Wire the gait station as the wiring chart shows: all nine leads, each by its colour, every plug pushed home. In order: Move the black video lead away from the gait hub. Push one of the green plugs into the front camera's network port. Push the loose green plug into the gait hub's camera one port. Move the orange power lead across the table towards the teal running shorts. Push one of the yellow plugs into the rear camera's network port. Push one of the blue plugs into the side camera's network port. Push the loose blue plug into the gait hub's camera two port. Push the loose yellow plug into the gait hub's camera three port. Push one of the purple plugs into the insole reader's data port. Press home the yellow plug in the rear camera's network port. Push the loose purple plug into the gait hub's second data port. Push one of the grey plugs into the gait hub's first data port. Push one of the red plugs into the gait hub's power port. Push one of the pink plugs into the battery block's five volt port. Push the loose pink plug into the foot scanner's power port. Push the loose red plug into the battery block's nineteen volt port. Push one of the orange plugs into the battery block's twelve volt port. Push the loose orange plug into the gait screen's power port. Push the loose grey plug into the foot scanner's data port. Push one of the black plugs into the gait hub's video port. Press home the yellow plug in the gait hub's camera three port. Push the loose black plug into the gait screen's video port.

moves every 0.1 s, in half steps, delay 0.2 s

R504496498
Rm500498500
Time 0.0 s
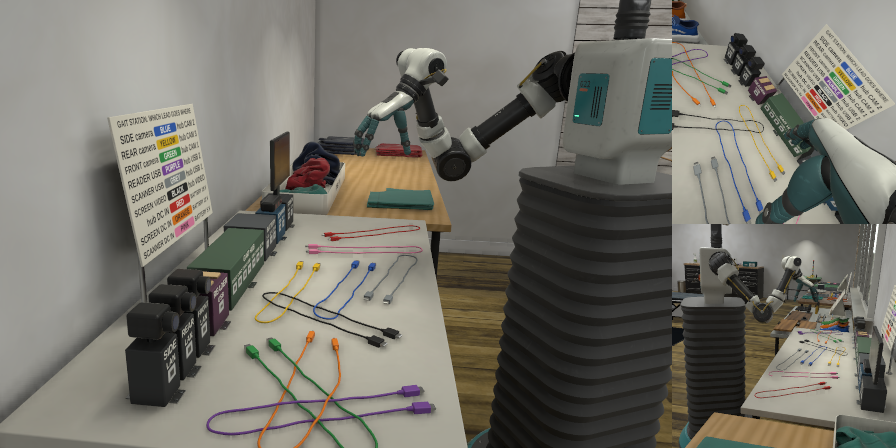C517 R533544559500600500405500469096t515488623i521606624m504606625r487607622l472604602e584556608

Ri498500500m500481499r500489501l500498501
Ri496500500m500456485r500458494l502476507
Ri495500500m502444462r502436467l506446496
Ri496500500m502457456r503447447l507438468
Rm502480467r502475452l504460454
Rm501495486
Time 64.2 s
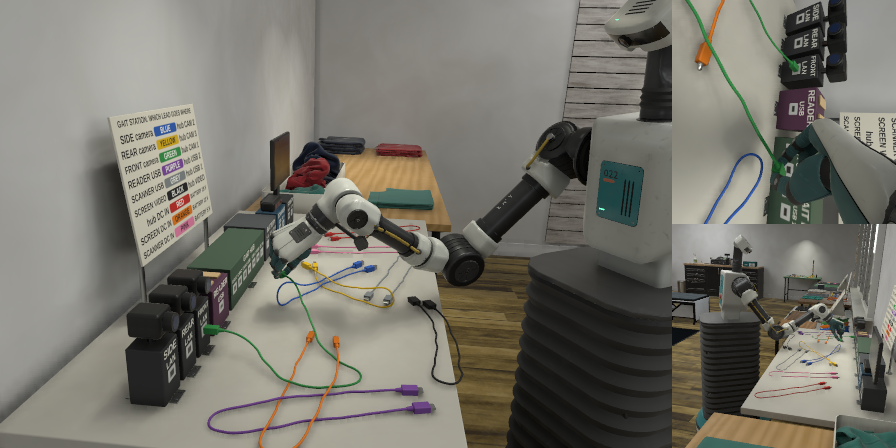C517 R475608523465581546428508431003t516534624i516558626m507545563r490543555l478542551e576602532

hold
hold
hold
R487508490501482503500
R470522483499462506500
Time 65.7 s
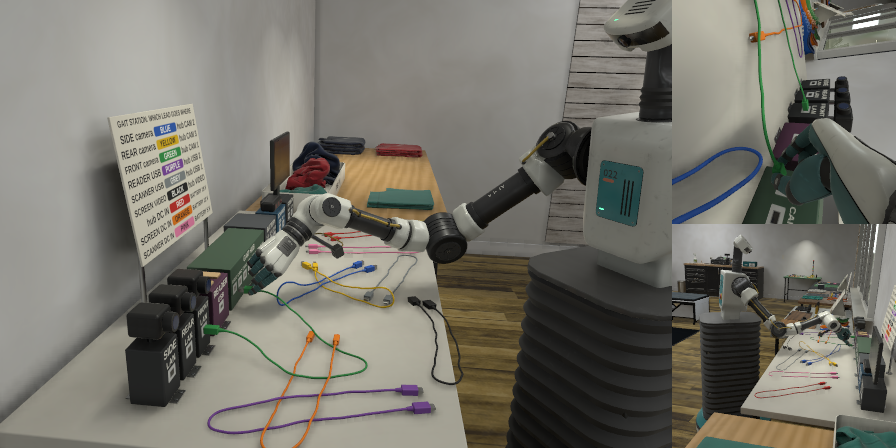C517 R459617520434574507489500401002t515535624i517558626m507545563r490543555l478542551e570593548

hold
hold
hold
hold
hold
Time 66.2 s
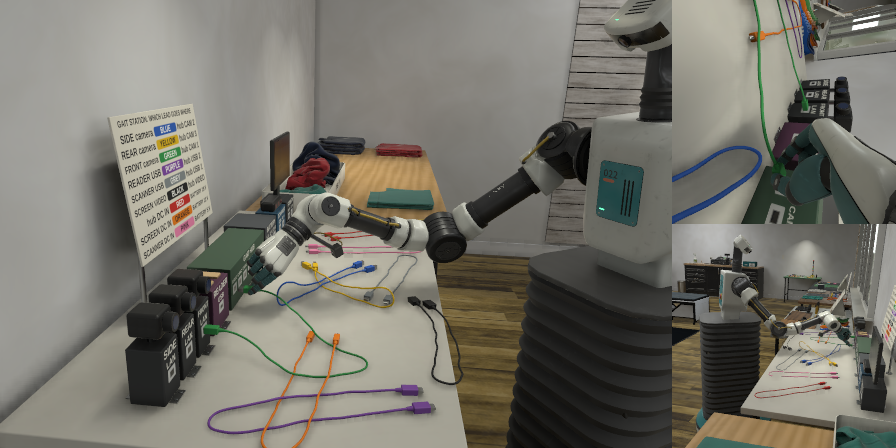C517 R460617521434574507489500401003t515534624i516558626m507545562r490543555l478542551e570593548

hold
hold
R501498503496498502500
R497498505494498506500
R494498506495500504500
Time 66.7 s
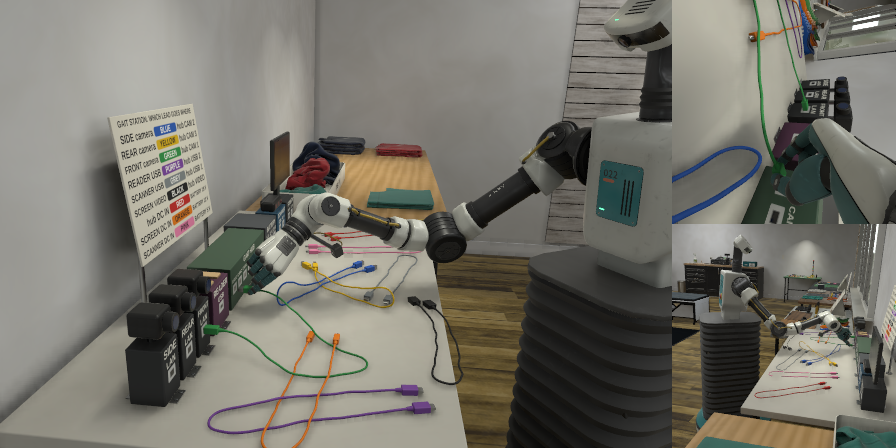C517 R460617521434574507489500401003t515534624i516558626m507545562r490543555l478542551e570593548

R493496501
hold
hold
hold
R503496499
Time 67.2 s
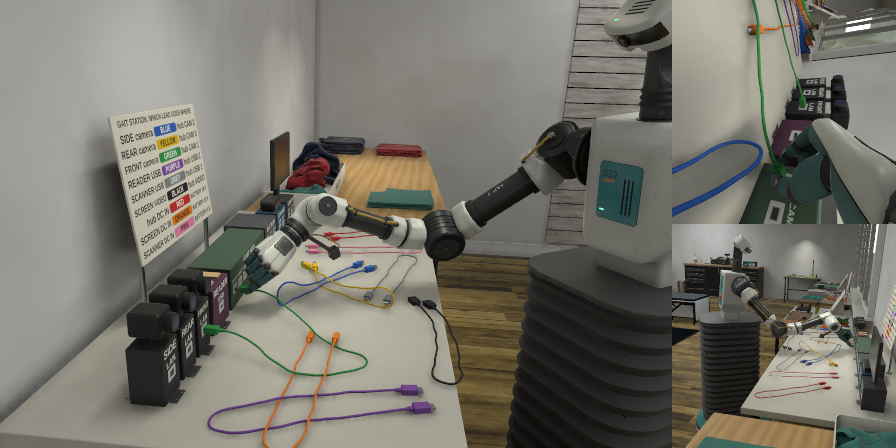C517 R458617521432573505489496401003t515534624i516558626m507545562r490543555l478542551e569592549

hold
hold
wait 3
R501494498
R498494499
R496494500
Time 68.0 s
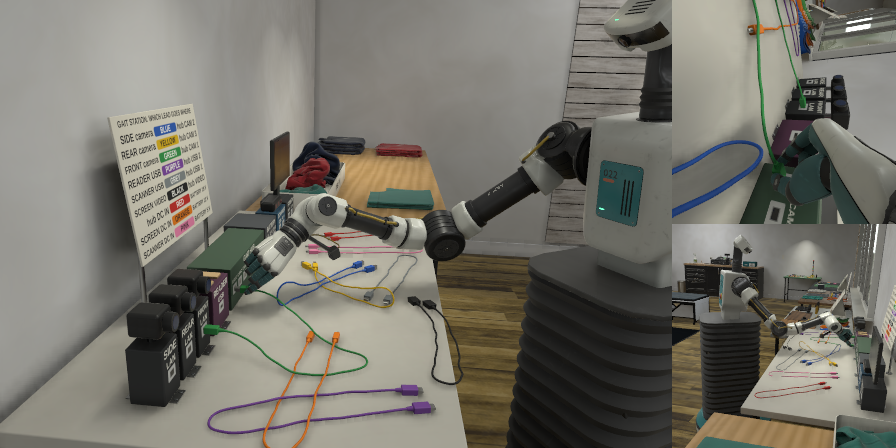C517 R458617521432573505489497401003t515534624i516558626m507545562r490543555l478542551e569592549

R493496501
R495496501
Rt502518494i503481493m500500501
Rt502521493i504478491
Rt502524491i504476489
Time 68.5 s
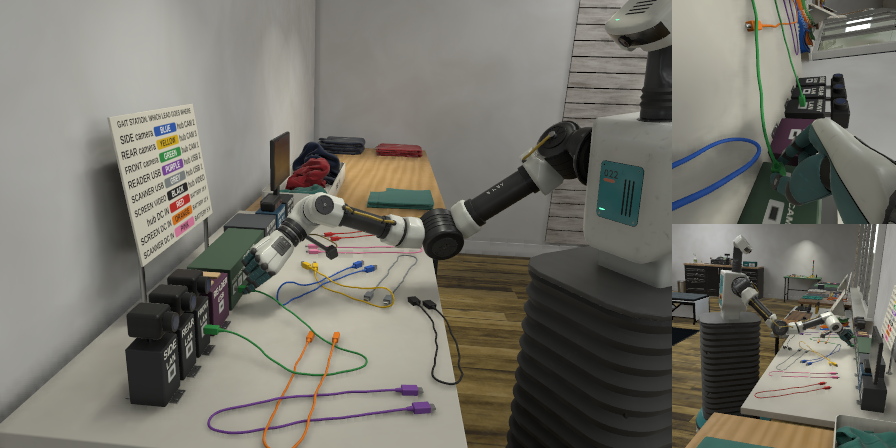C517 R456617521432573505490496401003t517534624i516558626m507545562r490543555l478542551e568591547

Rt502530487i506469484
R499494506500498500500t503536482i508463479
R500494509500496500500t504537481i508463478
R500494509
R499496506502498501500i508462478
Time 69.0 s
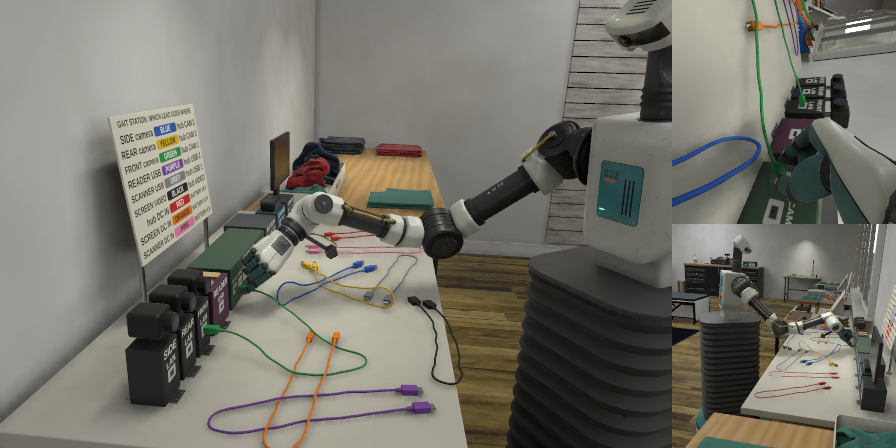C517 R456617522432573504491496401002t517535624i516558626m507545563r490543555l478542551e568591548

R492496507502498501500
R484496507502496501500
R483496506
R482494508501496503500
R481496510t502535482i508462477
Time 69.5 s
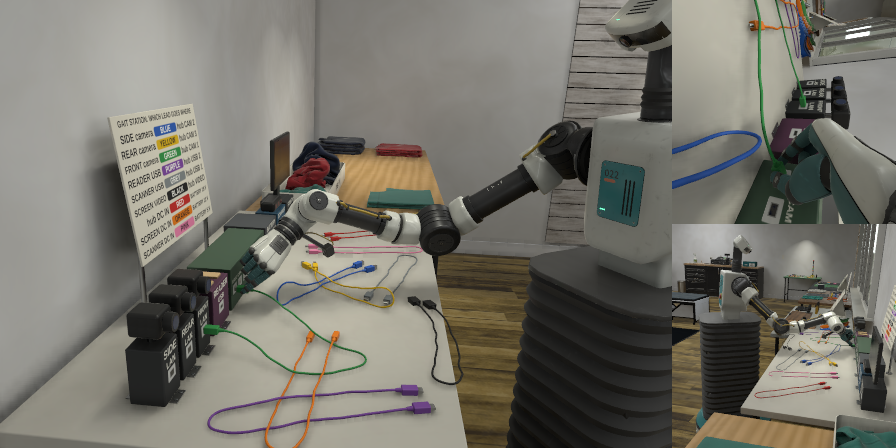C517 R455617522432574501494497400001t517536624i516558626m507545563r490543555l478542551e566589547

R479496509501498503500t502536481
R483498509502494501500
R481498512501492503500
hold
R483498509501500503500
